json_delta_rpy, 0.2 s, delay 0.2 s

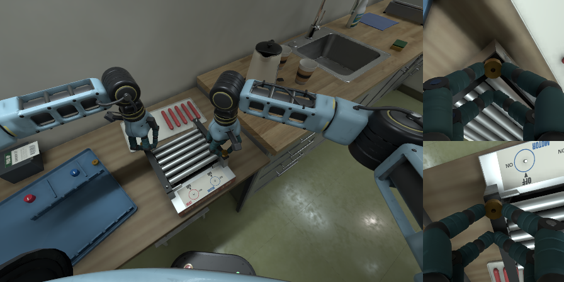R 455 -1 861, 0 0 -100, -42 91 0, 14, tips 19 -15 130, 19 15 131, -19 5 127, -19 -5 127. L 450 235 861, 0 -1 -100, 100 -7 0, 14, tips 19 14 130, 19 -16 131, -19 -5 127, -19 5 127. Base. Camera 127 7 1345, 58 5 -81, 8 -100 0

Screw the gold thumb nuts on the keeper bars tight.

{"right": {"position": {"x": -0.1, "y": -1.1, "z": 0.0}, "rotation": {"roll": -0.2, "pitch": 0.0, "yaw": -3.9}, "grip": 0.00}, "left": {"grip": 0.00}}
